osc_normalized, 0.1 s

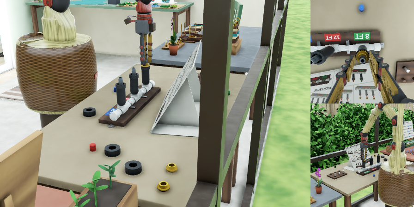R 474 -180 177, 0 0 -100, 27 96 0, 38. Base. Camera 651 -1793 633, -8 92 -38, 100 8 -1

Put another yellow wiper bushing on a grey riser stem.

[-0.003, 0.003, 0.064, 0.000, 0.000, 0.000, 0.43, 0.000, 0.000, 0.000]
